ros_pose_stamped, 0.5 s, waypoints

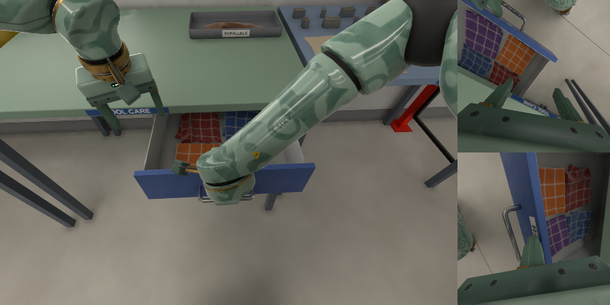R 455 -7 819, 48 1 -88, 88 3 48, 0. L 526 167 966, 14 0 -99, -32 95 -5, 81. Base. Head -3 52. Camera 179 -4 1276, 61 -3 -79, -5 -100 0
right_pose: {position: {x: 0.4552, y: -0.0072, z: 0.8193}, orientation: {x: 0.674, y: 0.697, z: 0.175, w: 0.173}}
right_gripper: {position: 0.0000}
left_pose: {position: {x: 0.5259, y: 0.1670, z: 0.9660}, orientation: {x: -0.165, y: 0.984, z: -0.012, w: 0.068}}
left_gripper: {position: 0.0810}
base: {forward: 0.0000, left: 0.0000, turn_left: 0.000}
head: {pan: -0.053, tilt: 0.909}

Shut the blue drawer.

right_pose: {position: {x: 0.4942, y: -0.0065, z: 0.8190}, orientation: {x: 0.671, y: 0.691, z: 0.192, w: 0.187}}
right_gripper: {position: 0.0002}
left_pose: {position: {x: 0.5264, y: 0.1671, z: 0.9657}, orientation: {x: -0.165, y: 0.984, z: -0.012, w: 0.067}}
base: {forward: -0.0001, left: -0.0004, turn_left: 0.000}
